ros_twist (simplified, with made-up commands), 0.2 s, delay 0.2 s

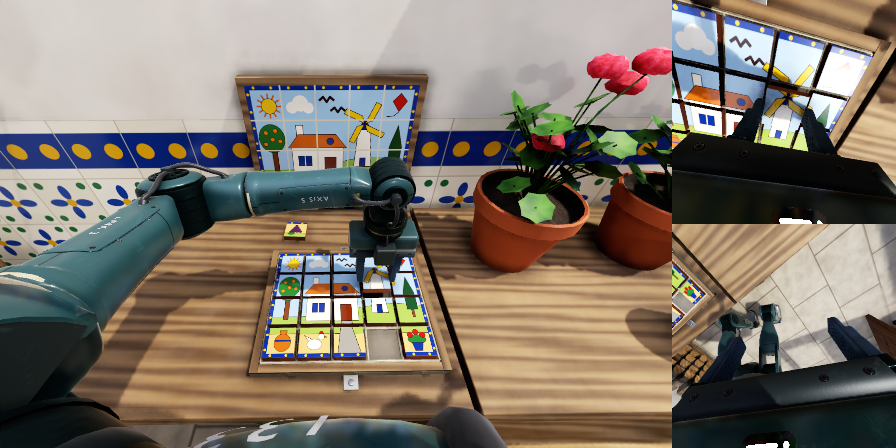R 303 -286 1081, 0 0 -100, 0 -100 0, 110. L 463 90 855, 0 1 -100, 38 -92 -1, 51. Base. Head 22 41. Camera 108 31 1295, 70 28 -66, 37 -93 0

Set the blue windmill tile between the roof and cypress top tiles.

right_twist: {linear: {x: 0.000, y: 0.000, z: 0.000}, angular: {x: 0.00, y: 0.00, z: 0.00}}
right_gripper: {position: 0.110}
left_twist: {linear: {x: 0.001, y: -0.002, z: -0.001}, angular: {x: 0.01, y: 0.00, z: 0.05}}
left_gripper: {position: 0.043}
cmd_vel: {linear: {x: 0.000, y: 0.000}, angular: {z: 0.00}}
head: {pan: 0.00, tilt: 0.00}
